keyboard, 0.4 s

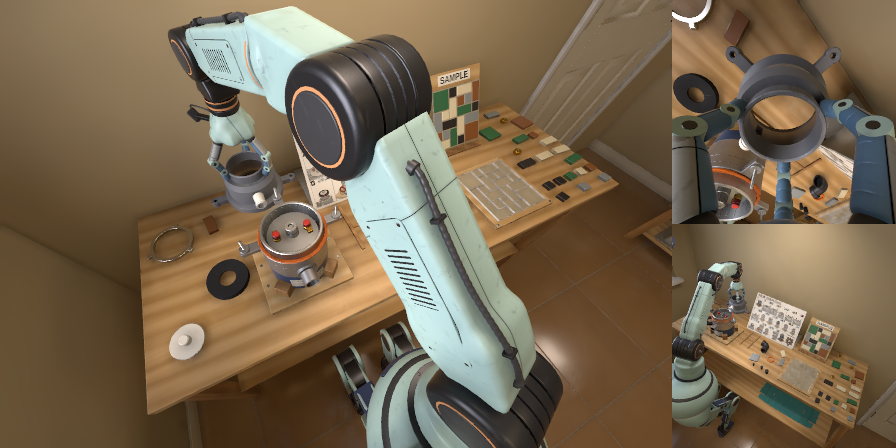R -220 443 469, -1 100 1, 75 0 66, 87, tips 0 -53 147, 44 25 147, -44 25 147. Base. Camera 637, 0 83 55, 100 0 0

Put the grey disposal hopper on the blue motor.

> d3 r104 s5 x15
